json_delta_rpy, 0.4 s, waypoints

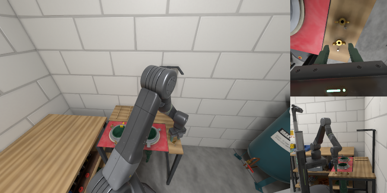R 125 -479 51, 1 0 -100, -30 -95 0, 50. Camera -97 -53 728, 68 -47 -56, -57 -82 0

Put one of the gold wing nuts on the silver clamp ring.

{"arm": {"position": {"x": 0.6, "y": -1.1, "z": -25.1}, "rotation": {"roll": 0.1, "pitch": 0.0, "yaw": -0.5}}}
